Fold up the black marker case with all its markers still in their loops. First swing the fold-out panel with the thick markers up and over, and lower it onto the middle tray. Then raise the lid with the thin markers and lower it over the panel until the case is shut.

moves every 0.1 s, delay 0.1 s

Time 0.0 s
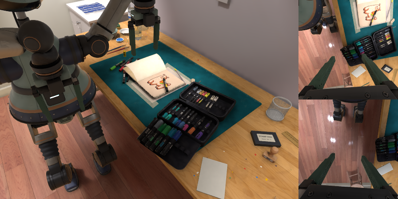C543 R438610351501600500587499550080e368564348 L493598416499600500587501550080e480556484

hold
R500497500 L500497500
R500490500e500491500 L500490500e500491500
R500482500e500482500 L500482500e500482500
R500476500e500477500 L500477500e500477500
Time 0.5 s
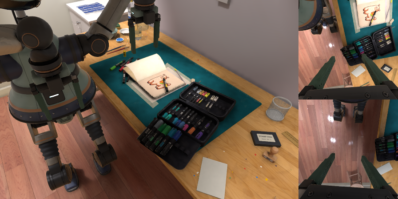C543 R438607351501600500587499550080e368563349 L493594416499600500587501550080e480554484

R500476500e500477501 L500476500e499477499
R500477500e500478501 L500477500e499478499
R500483500e500481499 L500483500e501481501
R500491500e499487498 L500491500e502487502
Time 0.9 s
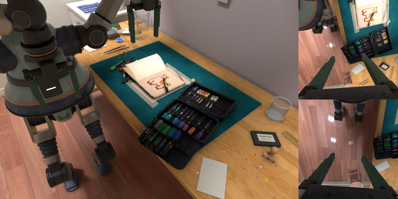C543 R438596351501600500587499550080e368553349 L493584416499600500587501550080e479544484

hold
hold
hold
hold
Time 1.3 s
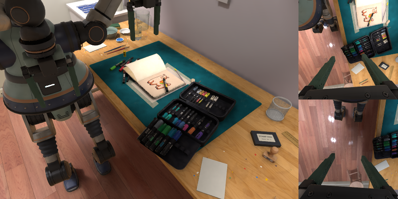C543 R438596351501600500587499550080e368550348 L493583416499600500587501550080e480541484

L499507500500501499500
L500517499499502498500
L503530498497504497500
L506541497494506496495
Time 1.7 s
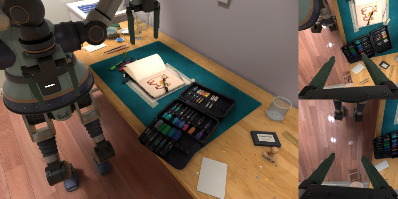C543 R438595351501600500587499550080e368550348 L493588416501600498588500548080e481542485

L510549496491509494500
L513554495489512494493
L514552494489513494500e519546521
L514548493489513493496e513544520
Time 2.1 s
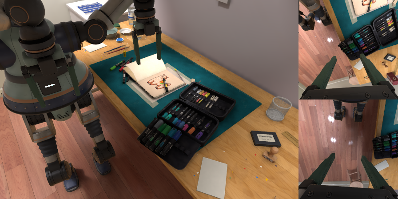C543 R438595351501600500587499550080e368550348 L498610414508598484594498534071e489557494

L512545493489514492500e500529520
L512546494490515492500e488508519
L514549496490516490496e485500515
L514552496489518487500
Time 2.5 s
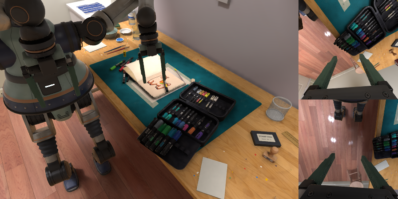C543 R438595351501600500587499550080e368550348 L503630411513593466599491514064e490569502

L513554496489520485496
L510550498491520483500
L507544499493518483497e505513502
L503537500495516483500e507522503
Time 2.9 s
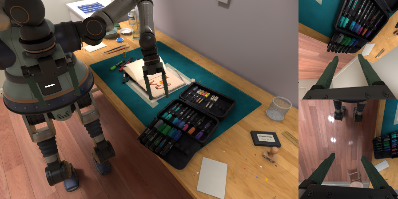C543 R438595351501600500587499550080e368550348 L507652409520582447595470488056e488570505

L502530500496513484500
L499526501497511484500
L498524502498510483495
L496522502499510481500
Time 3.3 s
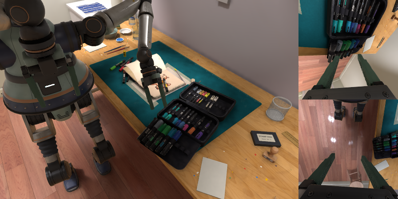C543 R438595351501600500587499550080e368549348 L507664409527573437581448474052e490580506

L494521502500510480500
L491519502501509478500
L489518504502508476496
L485514504502508475500
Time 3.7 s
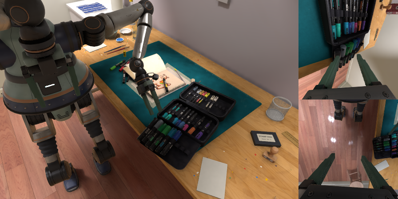C543 R438595351501600500587499550080e368550348 L504673410539562432557426465048e493590506

L485510503502507477500
L488506502501504483500
L493503502501502490500
L497501501
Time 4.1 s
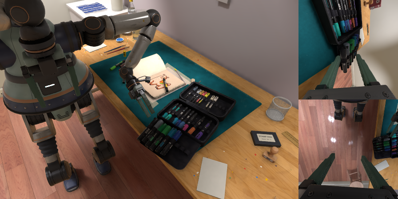C543 R438595351501600500587499550080e368550348 L498677411549551430531414460047e501598495

L499500501500500499500
hold
hold
L498507496
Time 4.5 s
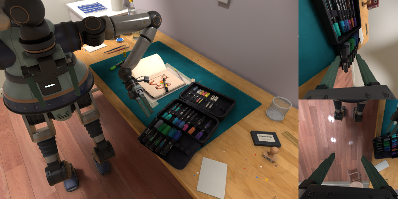C543 R438595351501600500587499550080e368550348 L498677411550550429529413459047e502599493

L496514491
L496519488
L498518487e507520477
L504513487e503514487
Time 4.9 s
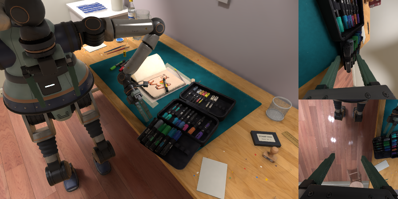C543 R438595351501600500587499550080e368550348 L497683408550550429529413459047e506604485

L509507489e500506497
L511501489
L511501491500499501500
L509498492497497503500
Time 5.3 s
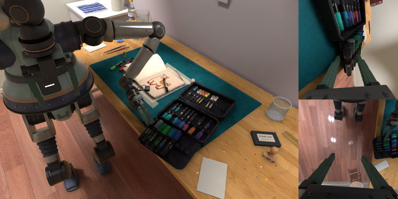C543 R438595352501600500587499550080e368549348 L499686403550550430530414459047e507607483

L504495496493495508503
L503490498489491512500
L501486500487489515500
L502485502486488517500
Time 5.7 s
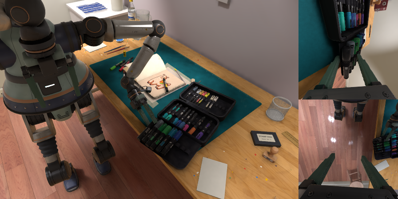C543 R438595351501600500587499550080e368550348 L501684402550550430546416472051e506606484

L503485504486488519500
L504485505486488519500
L504486507486488519497
L505488508486488520500
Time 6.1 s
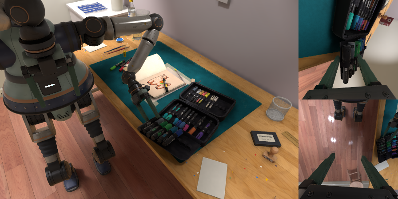C543 R438595351501600500587499550080e368550348 L502678403548550428571430498050e504601490

L506489509486488520500
L506490510487489521500
L507491511488489521496
L507493512489490522500e482485522
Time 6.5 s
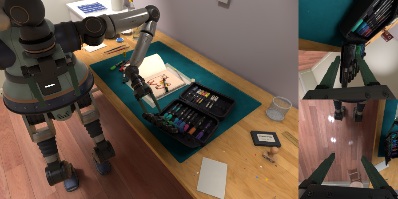C543 R438595351501600500587499550080e368550348 L504673407544551426588457522045e500594497

L508495512489491523500
L508496512490493522500
L508497512492495522500
L508495512494495522500
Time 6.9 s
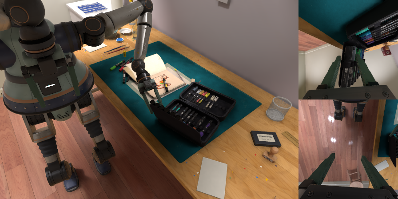C543 R438595351501600500587499550080e368550349 L506670411535553423593492536044e492588506

L508491511495494521497
L509487508495492520500
L509487508496490520497
L508491508496488518500
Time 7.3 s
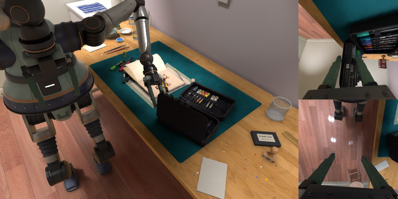C543 R438595351501600500587499550080e368550349 L510666415525557422586524545038e482586515

L506496507497486517500
L505500504497484516500
L506503502497483515500
L507504500496483515500
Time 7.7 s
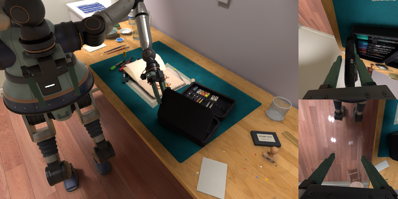C543 R438595351501600500587499550080e368550349 L513664418527560425566545560038e480582515

L509505499495482516504
L510507500495480516500e508504495
L511507502496479515505e506505497
L510506502495479514500e504508499
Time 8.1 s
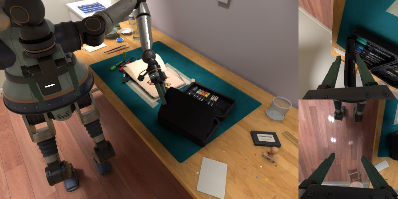C543 R438595352501600500587499550080e368550348 L517667418534563430534561572047e484581512

L509506503495478513508e502510501
L510506504495477512500e502513501
L510507505495477512509e503512500
L510508506496477511500e503515500
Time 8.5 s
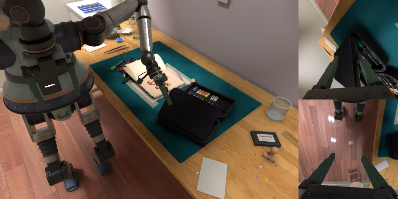C543 R438595351501600500587499550080e368549348 L522670420543567439496569572061e485585512

L511510506497477510506e504517500
L509509506497481508500e506513495
L507507505498485506500
L505504503499492503500
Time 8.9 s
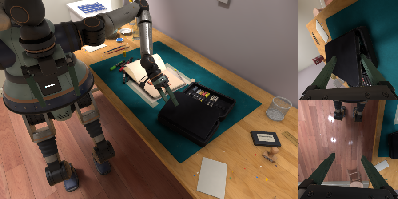C543 R438595351501600500587499550080e368550348 L526674423550571451464569563071e487591511

hold
L501499501500500500500
hold
hold
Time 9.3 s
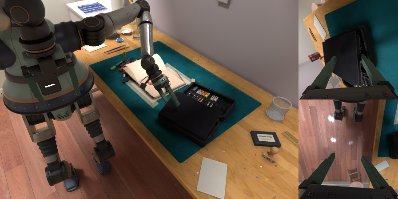C543 R438595351501600500587499550080e368549348 L526675423551572453460568561072e488591510

L502499500501498501504
L503500500502496503507
L502501500503495505500
L501501501502495505500
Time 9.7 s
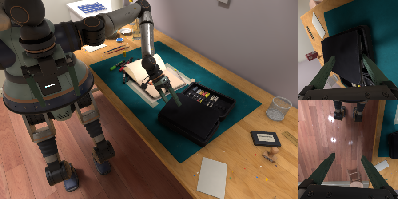C543 R438595351501600500587499550080e368549348 L527675423550575456455566561079e489591509

L501500501501496505500
L500500502501496506500
L499501503501496506500
L498501504501496505500
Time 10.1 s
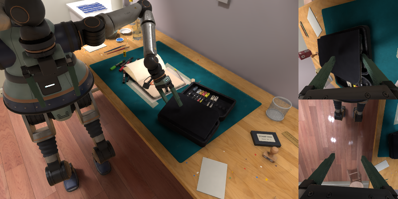C543 R438595351501600500587499550080e368549348 L528675424546580461446560559079e491591508

L497500504500496505500
L496500505500496505500
L494500507500496505500
L492499509500496504500
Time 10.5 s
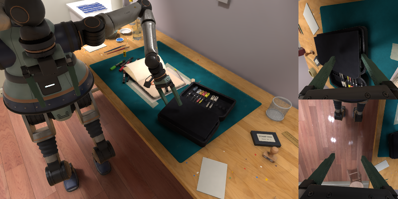C543 R438595351501600500587499550080e368549348 L527676426543583464438556556079e490590508

L490498511501498503500
L490497510
L494497506
L498499502
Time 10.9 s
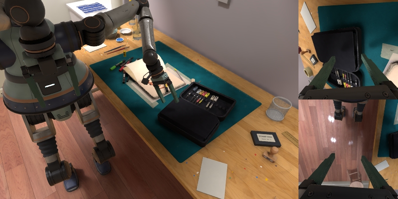C543 R438595351501600500587499550080e368549348 L523674430541585466435553554079e487588511

hold
hold
L504497506501499501500
L510493513502499503500
L518489525505499504500
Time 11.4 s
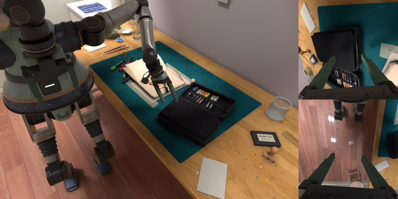C543 R438595351501600500587499550080e368549348 L523674431540585467434552554079e486587512

L525487535508499505492
L532487542511499506500e493485502
L537490546513499505485e499491498
L539496549516499504500e506496494
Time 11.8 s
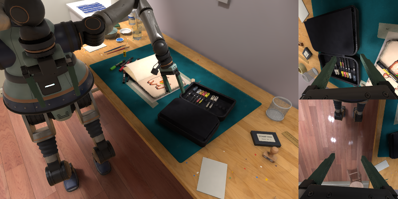C543 R438595351501600500587499550080e368549348 L534669445535591477430541558071e482580513

L540502549518498504486e514503490
L541508547518498504500
L542512545518498503485
L539515540518497504500
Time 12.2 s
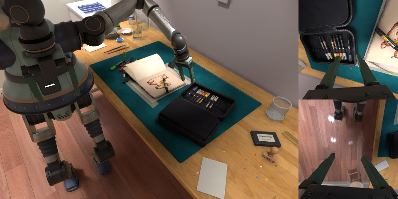C543 R438595351501600500587499550080e368549348 L552669465530595501427522565048e487581509

L534516534516497505495
L525514524511497504500
L516510515507498502500
L508505507504499501500
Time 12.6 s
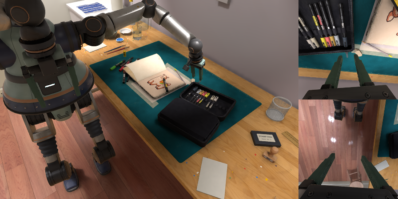C543 R438595351501600500587499550080e368549348 L566676480523595523424503564034e497588500

hold
hold
hold
L505508504500500500497
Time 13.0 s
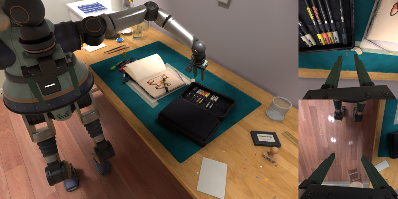C543 R438595351501600500587499550080e368549348 L568677481522594526423500564034e499590498

L509517506
L509520506500500500497
L506519505
L503514504500500499497
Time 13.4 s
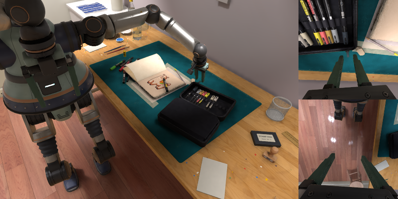C543 R438595351501600500587499550080e368549348 L571683483521594526423500564028e501592495

L502510503
L501506502500501500497
hold
L501500500500500500497
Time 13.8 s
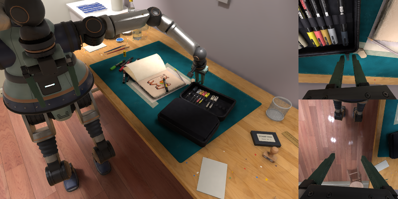C543 R438595351501600500587499550080e368549348 L572688485522594526423500564022e503594493

hold
L500500500500500500497
L500500500
L500500500500500500497
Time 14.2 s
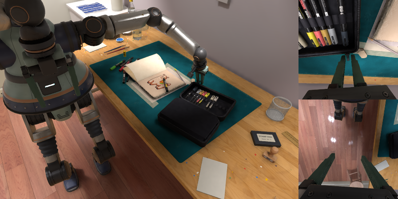C543 R438595351501600500587499550080e368549348 L572688485522594526423500564016e503594493

hold
L500500500500500500497
hold
L500500500500500500497
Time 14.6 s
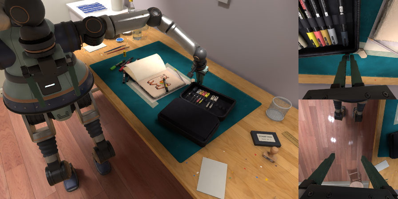C543 R438595351501600500587499550080e368549348 L572688485522594526423500564010e503595493

hold
hold
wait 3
L500494500499500501500
L499486500498500502500
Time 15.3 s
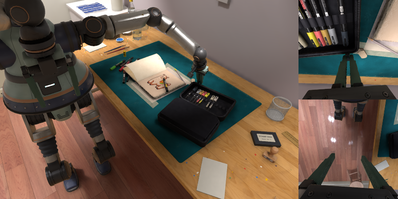C543 R438595351501600500587499550080e368549348 L572688485522594526423500564007e503595493

L498475498496500503500
L496468496495500504500
L493459492493500505500
L489453487492500506500
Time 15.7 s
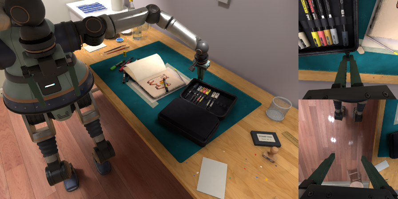C543 R438595351501600500587499550080e368549348 L572679484518596522423500564008e501591496

L485452482492501506500
L482454477493501506500e492496510
L478458473493501506500
L475461469493501506500
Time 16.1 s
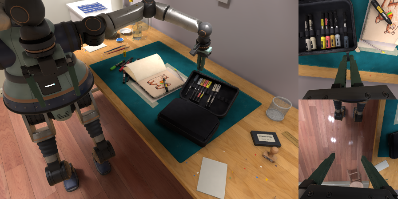C543 R438595351501600500587499550080e368549348 L566658477510599512423500564008e496587501

L473467466494500505500
L471472463495500505500
L468478460496501504500
L467483458497501503500
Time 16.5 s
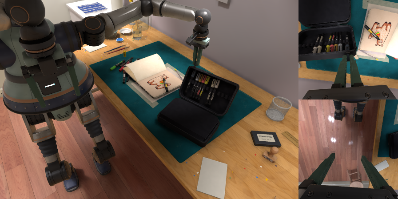C543 R438595351501600500587500550080e368549348 L555643464504600504423501563008e494586503

L467491458498500503500
L466496457
L466503457
L466510457
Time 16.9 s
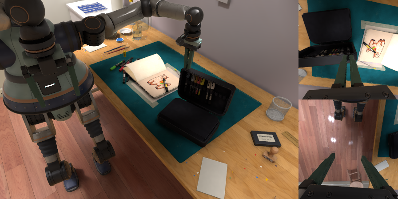C543 R438595351501600500587499550080e368549348 L540637446501600501423500564008e496587502

L467517458
L469522460
L471528462499500500500
L473534465
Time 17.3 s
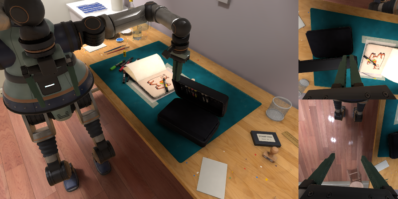C543 R438595351501600500587499550080e368549348 L526642429501600501423500564008e501590495

L476538469500500500500
L479542472
L482545476500501500500
L486546481500501499500
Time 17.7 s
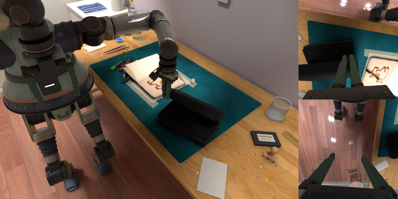C543 R438595351501600500587499550080e368549348 L514657415501600502423499564008e506597485

L490542486500500499500
L494536491500500499500
L497529494500501499500
L499524496500501499500
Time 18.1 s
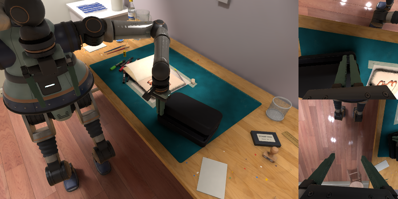C543 R438595351501600500587499550080e368549348 L509674409502600503423500564007e509604478

L500520497
L500515498500500500500
L501512499500500500500e501501496
L501509499
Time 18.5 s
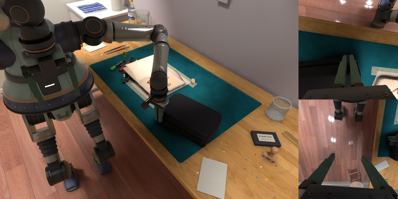C543 R438595351501600500587499550080e368549348 L508683408503600504423500564007e509608475

L501504499
L501503499
L501503499500501500500
hold
hold
